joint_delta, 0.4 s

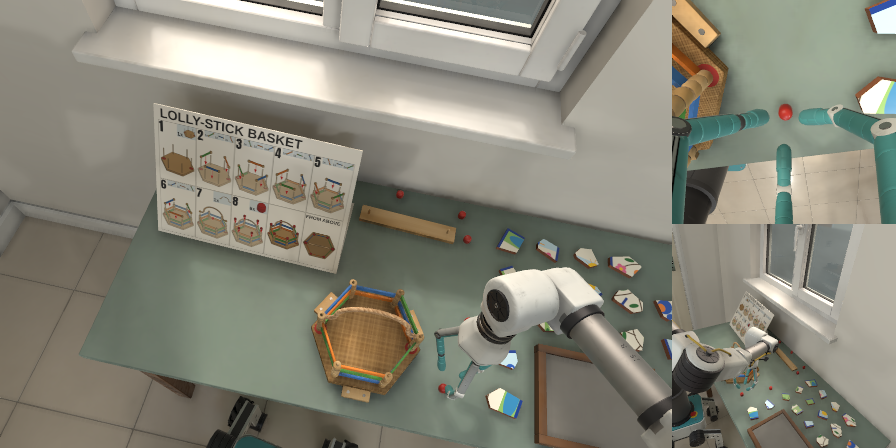R joints 49 59 -77 98 -106 80 -22, 371 -275 66, -20 0 -98, -49 -87 10, 34, tips 0 -23 199, 20 12 199, -20 12 199. Torso joints 457. Base. Camera 115 -76 972, 46 12 -88, 36 -93 6

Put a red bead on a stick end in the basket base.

R478489491477484473495501t500500500i500500500m500500500 B500500500
